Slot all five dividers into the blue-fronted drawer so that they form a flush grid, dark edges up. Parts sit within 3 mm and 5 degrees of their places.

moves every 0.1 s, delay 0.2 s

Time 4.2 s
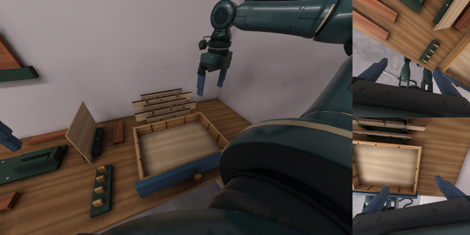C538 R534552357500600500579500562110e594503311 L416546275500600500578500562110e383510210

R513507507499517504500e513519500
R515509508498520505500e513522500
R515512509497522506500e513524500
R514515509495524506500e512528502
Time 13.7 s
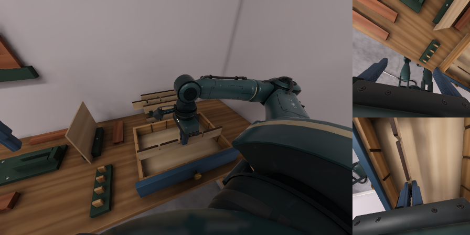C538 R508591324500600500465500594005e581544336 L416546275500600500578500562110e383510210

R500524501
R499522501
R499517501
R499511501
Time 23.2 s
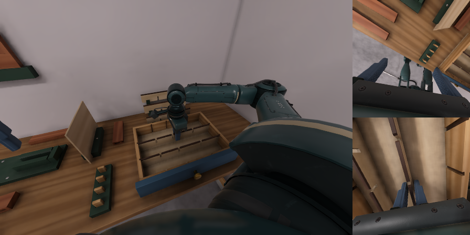C538 R501604343501600500465500594016e576548339 L416546275500600500578500562110e383510210

hold
R500488500
R499476501
R498466506
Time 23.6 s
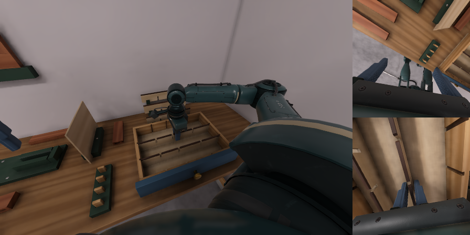C538 R501603343501600500465500594016e576548339 L416546275500600500578500562110e383510210

R495462513501500500509
R491465527502500501500
R487472540504500502500
R484478549506500502500
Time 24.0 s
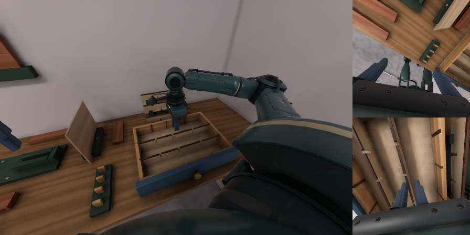C538 R499589347501600501465499594023e574545340 L416546275500600500578500562110e383510210

R483482551507500503500
R483484551508500503500e480493506
R483484552508500503500e478490506
R483484552508500503500
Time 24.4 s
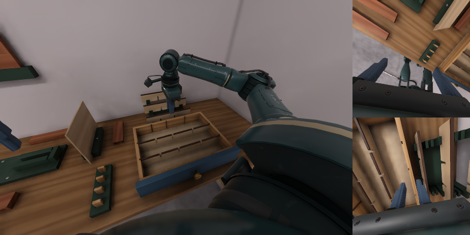C538 R492580369497599510465489593025e564542343 L416546275500600500578500562110e383510210

R483484552508500503500
R483485552507500502500
R484489549505500502500
R487498538504500501500
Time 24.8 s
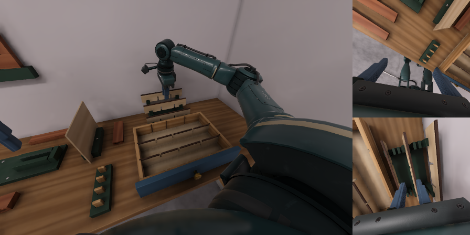C538 R485573391493598519466480592025e553539346 L416546275500600500578500562110e383510210

R492505524
R496506512
hold
R500501501
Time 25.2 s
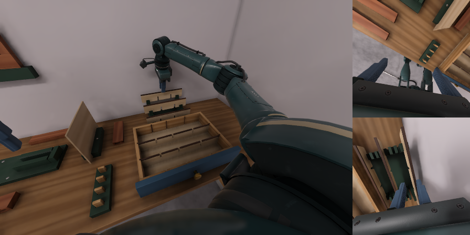C538 R482574402493597522466477591025e544538346 L416546275500600500578500562110e383510210

hold
R500502500
R499508502
R499514504
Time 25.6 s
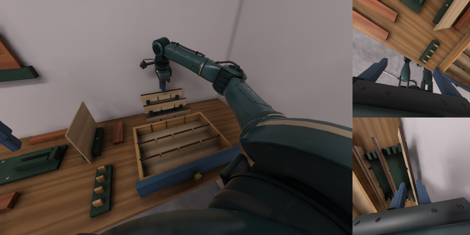C538 R481574402493597523466476591025e544538346 L416546275500600500578500562110e383510210

R498517505
R498515504
R499509502
hold
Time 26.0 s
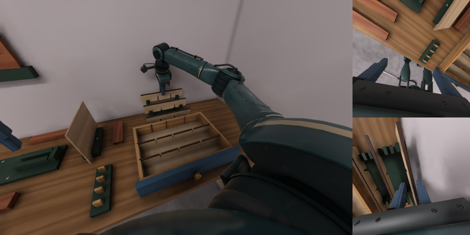C538 R481580404493597523466476591025e544540346 L416546275500600500578500562110e383510210

hold
R500499500500500500475
hold
hold
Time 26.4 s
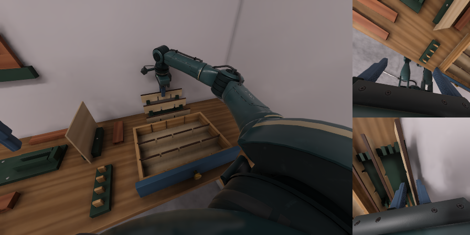C538 R481581404493597523466476591025e543541347 L416546275500600500578500562110e383510210

hold
hold
hold
hold
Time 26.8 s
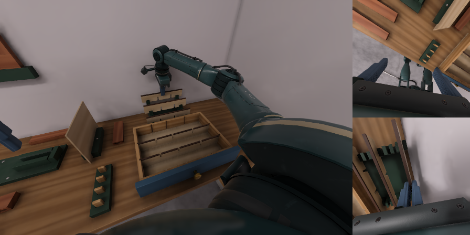C538 R481581404493597521466478591005e543541347 L416546275500600500578500562110e383510210

hold
R499496502
R499491502
R499483501
R500473499
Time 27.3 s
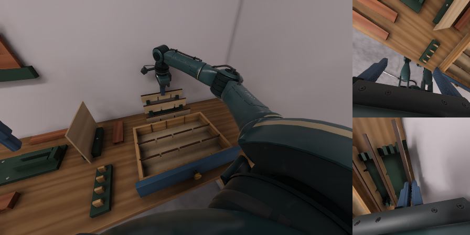C538 R481581404494598520466479592005e542541346 L416546275500600500578500562110e383510210

R504471489e514488499
R510475478e527491498
R517483462
R522487442499502499500
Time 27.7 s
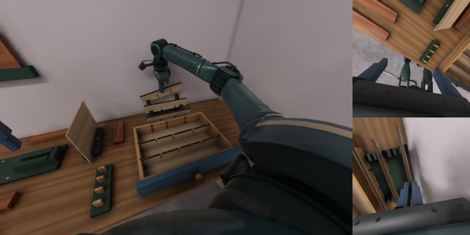C538 R480575402494598521465478591005e543538346 L416546275500600500578500562110e384510210

R503493494501501500500 B500500500
R502495495500500500500
R503496495 L502498497
hold
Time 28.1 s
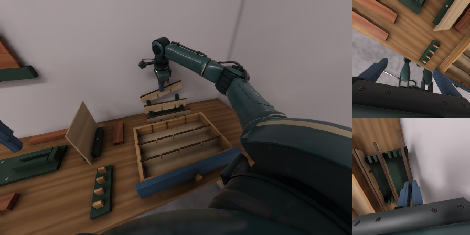C539 R480574400490596525465473590006e547538345 L416547275500600499578500562110e384510209

hold
R503497496
R502497497
R502498498
R501498499
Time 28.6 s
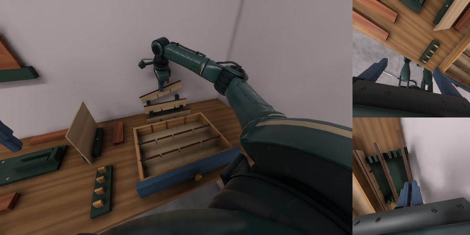C538 R480574401490597524465474590005e545538346 L416547275500600500578500562110e383510210

hold
R500498500
R500499501
R500499501500501499500
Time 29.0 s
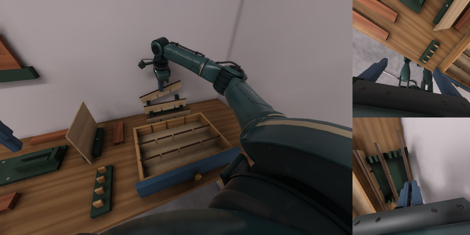C538 R479574401490597524465474590005e545538346 L416547275500600500578500562110e383510210

R500499502495501497500
R500498502493501496500
R500497501
R500496500500501499500
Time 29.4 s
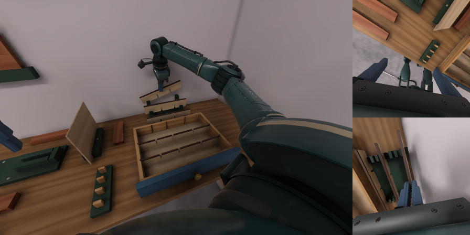C538 R479574401493598520465479591005e541537346 L416547275500600500578500562110e383511210

R500494500
R500492499
R500491499
R500492499
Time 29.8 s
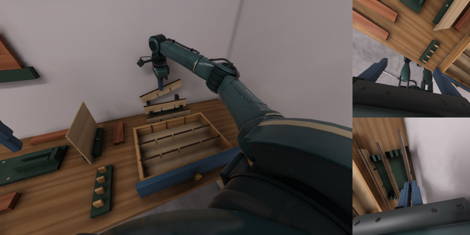C538 R479572401496599516465483592005e538536346 L416547275500600500578500562110e383511210

R500495499
hold
R500500500
hold
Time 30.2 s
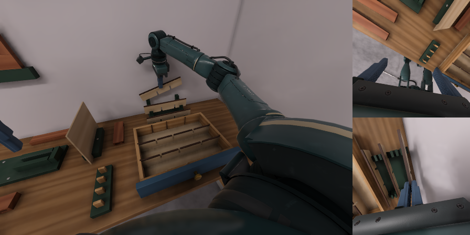C538 R479569401496598517466483592005e538535346 L416547275500600500578500562110e383511210

R500496499
R500487498
R502480492500502500500
R506482480499506501500
R510490467498513502500
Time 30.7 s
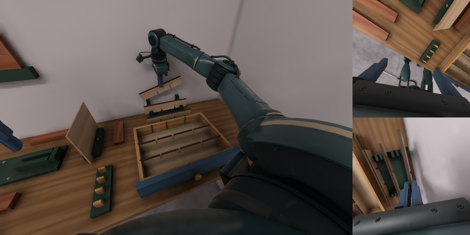C538 R479566400496599517466483592005e538533346 L416547275500600500578500562110e383511210

R513501457496522504500e533506500
R515508452495530505500e536508498
R515512450495535507500
R515512450496538508500
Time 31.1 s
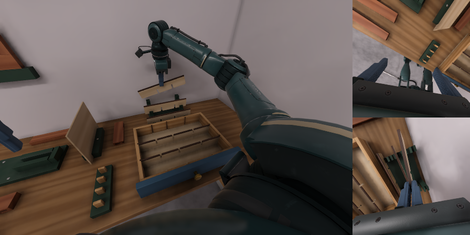C538 R483563386495599515489484598005e551535346 L416547275500600500578500562110e383511210

R514512451496539509500
R514512452498539509500
R514513452499539509500
R515513452500539509500
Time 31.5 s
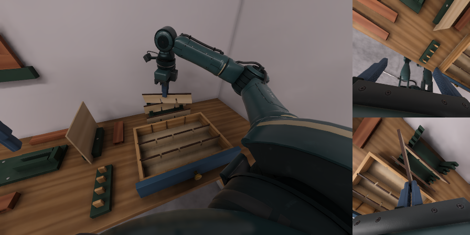C538 R489567366491598515543490590005e565539343 L416546275500600500578500562110e383510210

R515513453501538509500
R514517455502533507500
R513522458502526505500e511500495
R511525466501517503500e508502497
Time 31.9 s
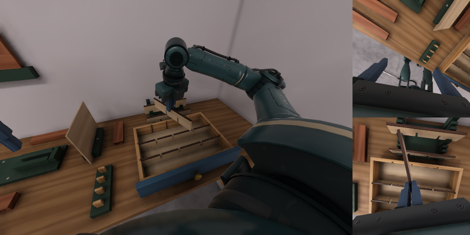C538 R495571349489597522581496559005e572541340 L416546275500600500578500562110e383510210

R507523480500509502500
R503518491
R501509497500501500500
hold
